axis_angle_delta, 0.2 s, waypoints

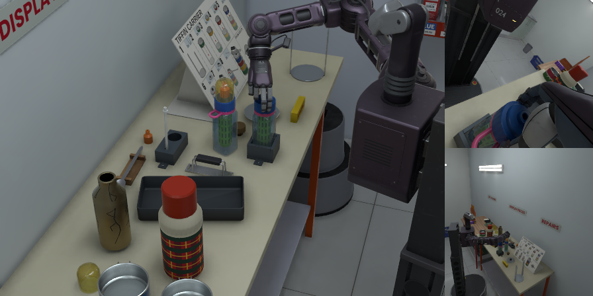R 443 -108 1026, 0 0 -100, -58 81 0, 54, tips 11 6 104, 20 72 106, 6 72 106, -8 34 55, -18 33 50. Base. Camera -338 1240 2030, 45 -66 -60, -83 -56 -1

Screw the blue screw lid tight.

position: 0.0 0.0 -0.1; rotation: 0.00 0.00 -1.00 12.5; gripper: 3.7; thumb: 0.3 2.7 -0.4; index: -0.1 -1.1 -0.1; middle: -0.1 -1.3 -0.3; ring: 0.0 0.0 -0.2; little: 0.0 0.0 -0.2
base: 0.0 0.0 0.0
